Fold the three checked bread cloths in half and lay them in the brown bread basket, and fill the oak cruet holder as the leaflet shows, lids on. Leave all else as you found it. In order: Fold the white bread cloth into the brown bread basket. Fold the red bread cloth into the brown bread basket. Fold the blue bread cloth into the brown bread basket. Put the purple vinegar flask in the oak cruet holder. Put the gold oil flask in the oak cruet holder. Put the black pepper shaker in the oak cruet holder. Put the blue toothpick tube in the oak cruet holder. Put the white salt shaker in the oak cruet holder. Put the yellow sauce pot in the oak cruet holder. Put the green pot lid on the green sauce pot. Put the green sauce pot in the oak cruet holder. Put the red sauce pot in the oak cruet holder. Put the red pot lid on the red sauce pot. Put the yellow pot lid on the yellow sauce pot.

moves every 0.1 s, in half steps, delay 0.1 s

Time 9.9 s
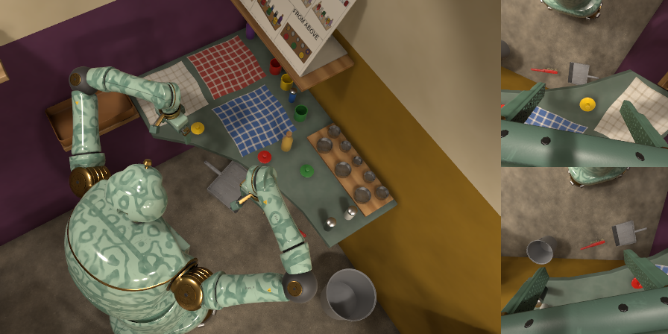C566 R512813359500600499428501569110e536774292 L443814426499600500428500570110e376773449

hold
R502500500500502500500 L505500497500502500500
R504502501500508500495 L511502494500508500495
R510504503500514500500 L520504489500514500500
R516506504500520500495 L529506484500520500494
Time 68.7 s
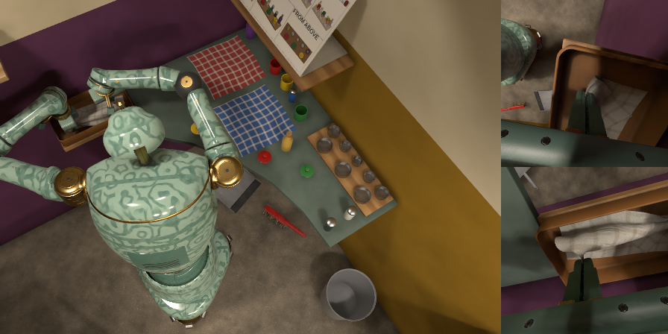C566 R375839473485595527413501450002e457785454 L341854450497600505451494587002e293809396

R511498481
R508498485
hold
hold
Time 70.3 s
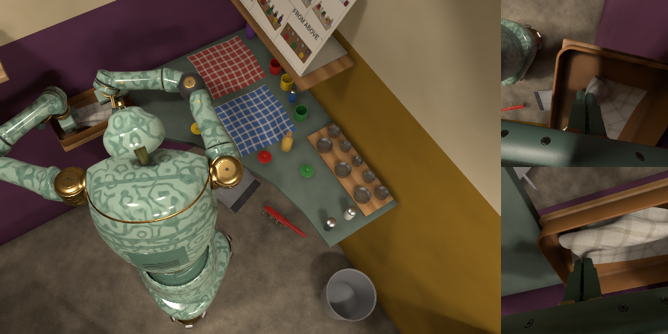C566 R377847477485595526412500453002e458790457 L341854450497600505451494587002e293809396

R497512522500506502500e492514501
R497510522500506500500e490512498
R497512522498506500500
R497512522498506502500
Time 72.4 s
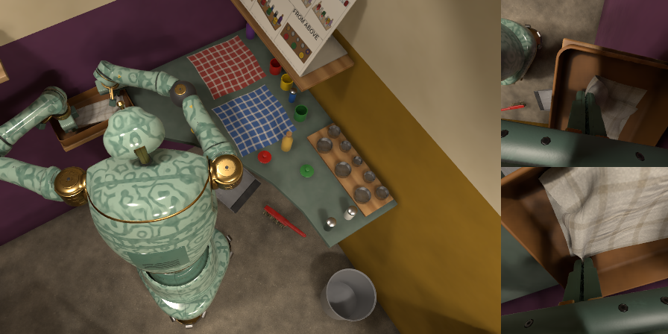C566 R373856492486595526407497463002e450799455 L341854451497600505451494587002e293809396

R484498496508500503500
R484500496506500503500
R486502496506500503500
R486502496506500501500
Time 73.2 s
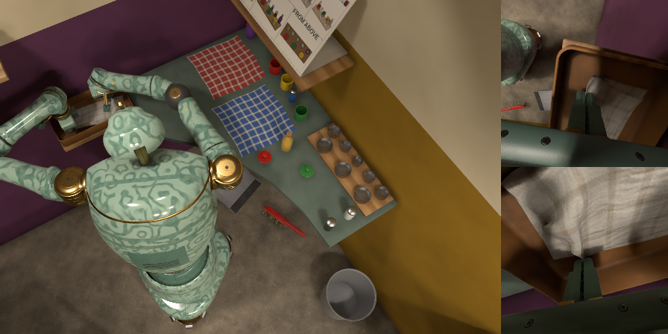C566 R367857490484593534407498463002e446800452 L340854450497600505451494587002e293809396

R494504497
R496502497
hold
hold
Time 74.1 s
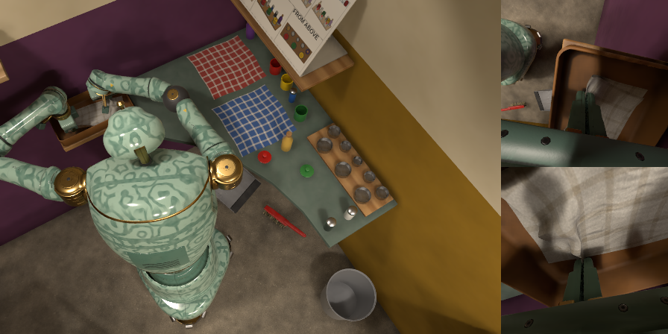C566 R366859490484593534407498463002e444801451 L341854450497600505451494587002e293809396

hold
R500500498
R500502498
hold
R502500500500500500510
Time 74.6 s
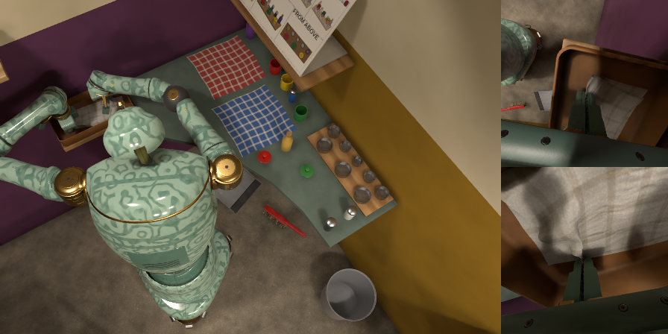C566 R366859490484593534407498463002e445801452 L341854450497600505451494587002e293809396

R504500501500500500506
R504500501
R504498501
R506498501
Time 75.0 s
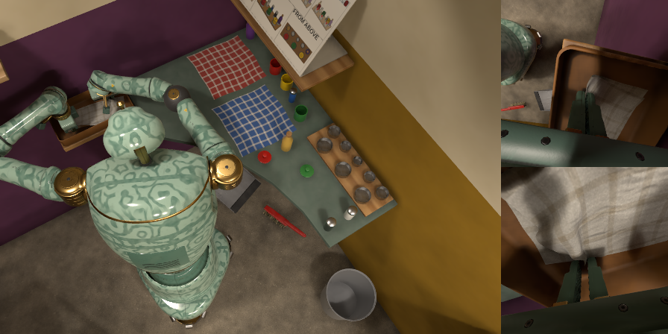C566 R366859490484593534407498463012e445801452 L341854450497600505451494587002e293809396

R506496501500500500510
R506496501500500500506
R504498501
R504502501500500500504
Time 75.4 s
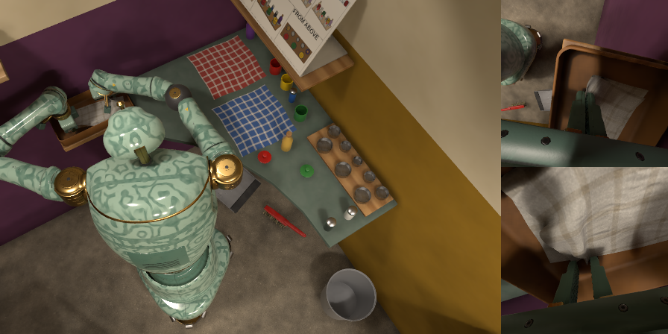C566 R367859490484593534407498463018e446801453 L341854450497600505451494587002e293809396

R504502501
R506502501500500500505
R506502501
R506500503500500500504
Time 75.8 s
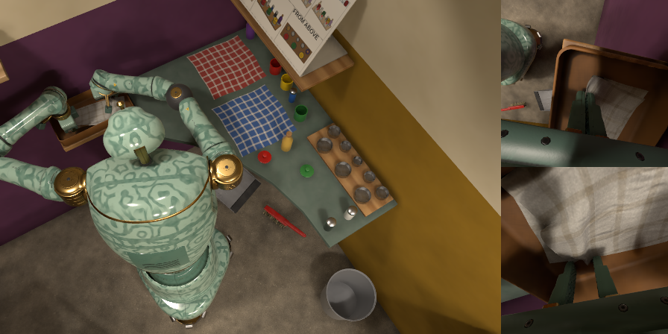C566 R368859490484593534407498463026e447801453 L340854450497600505451494587002e293809396

hold
R504502501500500500504
R506500501
R506500501500500500504
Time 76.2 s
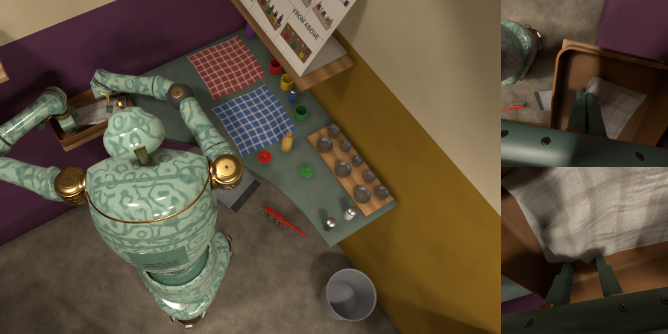C566 R369859491484593534407498463034e448801454 L340854450497600505451494587002e293809396

R506502501
R504500501
hold
hold
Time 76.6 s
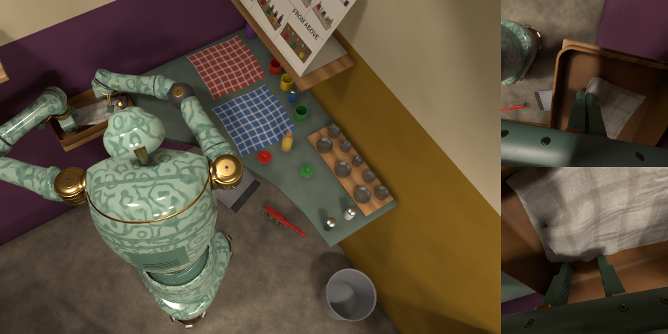C566 R370859491484593534407498463038e449801454 L341854450497600505451494587002e293809396

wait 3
L500500498500500500510
L500500498500500500509
hold
hold
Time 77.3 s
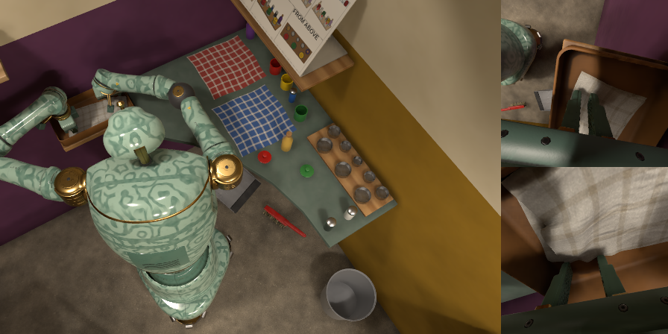C566 R370859491484593534407498463038e449801454 L340854450497600505451494587011e293809396

hold
L500498500
R500498498 L500494500
R503486496 L500486500
R503472490 L500474502
R506456485 L499460504
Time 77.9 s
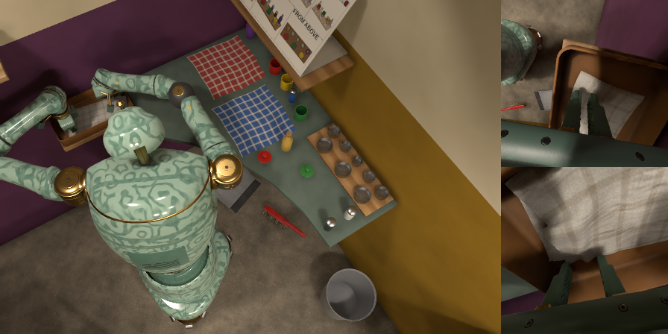C566 R370857491484593534407498463038e449800454 L340852451497600505451494587011e293809396

R509448481498506502500 L501456504500500500504
R517448480493516503500 L506458503498500498500
R523456479489526504503 L510466502498500498506
R526468478487530504500 L512476502498500500500
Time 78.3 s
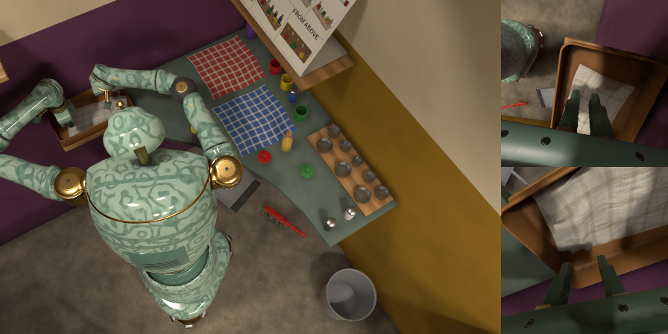C566 R373847487485594532405495470038e452793455 L341843452498600504451495587018e293806398

R525474480485532504500 L514482500498500500503
R525478482485532504500 L516484500496500497500
R525478480485530504500 L514484500496498497504
R525478480487530504500 L514486500
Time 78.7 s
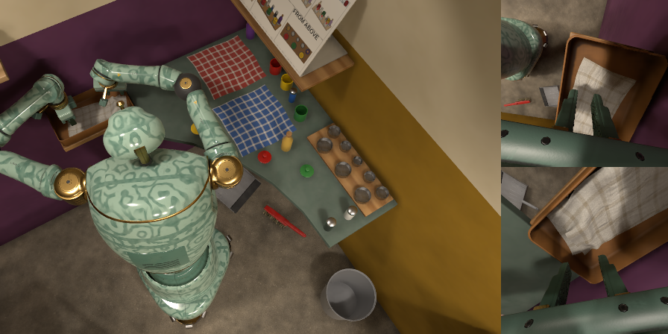C566 R378842483489596525401490494041e455789455 L344840452499600502451498587026e294804401

R523478481487532504504 L514486500498500500504
R525478482485532504500 L516486500
R525480484487532504500 L516488500498500498503
R523484483490532502500 L516488500498500498500
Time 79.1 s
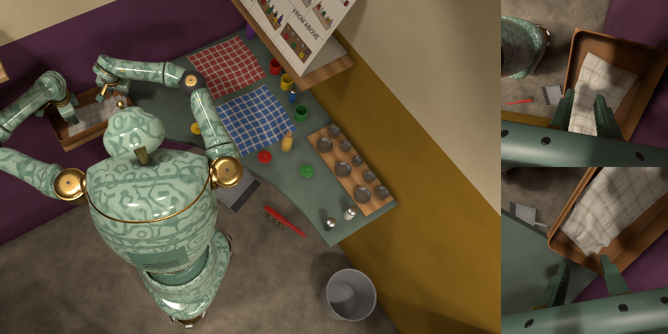C566 R383838479491598518402488518045e460786456 L347837452499600501450499587032e296802404

R522488485490534500500 L516490498
R522492487490534500500 L519492497
R522494491490534500500e513506506 L521494497500500500506
R522496491492534499500 L521494497
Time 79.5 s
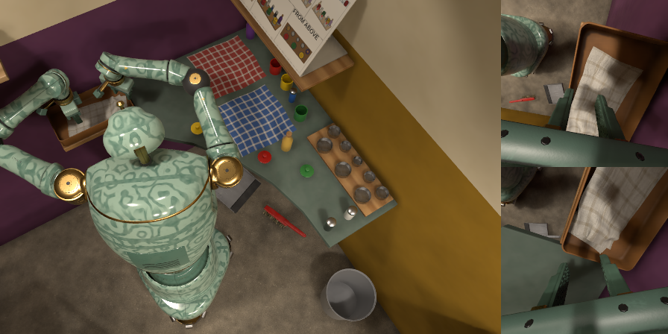C566 R388835477494599513410489542045e463785457 L350835452500600500450500587039e297800406

R520496491492532499503 L519496497
R520496491492532499500 L519496497
R522496491492534499500 L519496497500500500505
R522496491492534499500 L519494497
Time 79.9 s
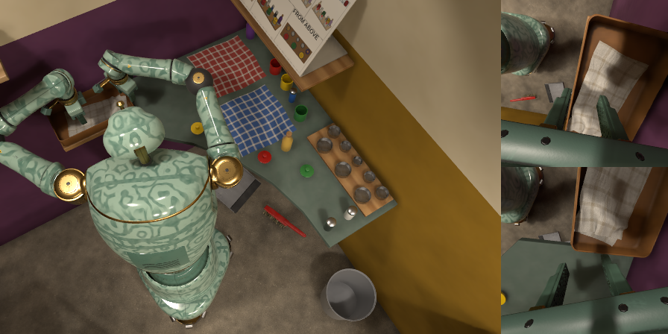C566 R392835475497600508423493563048e465785458 L354834451500600500450500587044e298799409

R520494491492534499500 L519494497500500500503
R520496489492534499500 L519494497
R520496491494530499500 L519496497
R515496492494524499500 L517496496
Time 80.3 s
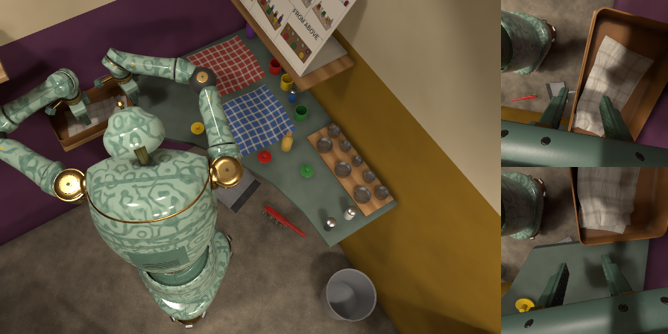C566 R397834473500600503442498581048e468785459 L358833451500600500450500587046e300797412

R511496494496518499500 L510496498
L504498499
R502500498500502500500
R500500500
